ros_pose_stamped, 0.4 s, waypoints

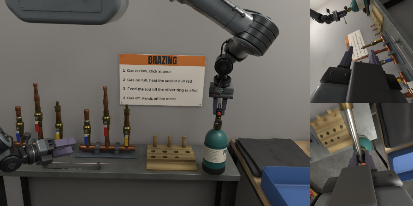R 300 -495 1052, 16 -1 -99, -8 -100 0, 24. L 63 64 964, 67 -75 -5, 39 40 -83, 50. Base. Camera -892 -335 1472, 94 9 -32, 10 -99 3
right_pose: {position: {x: 0.3003, y: -0.4954, z: 1.0516}, orientation: {x: 0.996, y: -0.039, z: 0.078, w: 0.003}}
right_gripper: {position: 0.0239}
left_pose: {position: {x: 0.0633, y: 0.0639, z: 0.9645}, orientation: {x: -0.048, y: 0.723, z: -0.544, w: 0.424}}
left_gripper: {position: 0.0499}
base: {forward: 0.0000, left: 0.0000, turn_left: 0.000}

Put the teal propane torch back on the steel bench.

right_pose: {position: {x: 0.3537, y: -0.5093, z: 1.0474}, orientation: {x: 0.996, y: -0.038, z: 0.083, w: 0.007}}
right_gripper: {position: 0.0003}
left_pose: {position: {x: 0.0637, y: 0.0633, z: 0.9644}, orientation: {x: -0.049, y: 0.722, z: -0.545, w: 0.423}}
